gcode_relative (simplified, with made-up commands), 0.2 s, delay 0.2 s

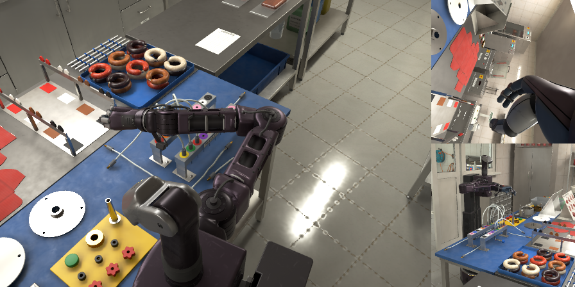R 484 -360 335, 77 -47 -44, 60 77 22, 28, tips 13 19 104, 20 60 105, 5 59 105, -8 33 56, -18 32 50. Base. Camera -123 230 1077, 30 -62 -73, -90 -43 0

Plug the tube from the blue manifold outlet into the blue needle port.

G91 G1 X2.9 Y4.4 Z-26.3 A4.8 B8.4 C-8.1 S28.0
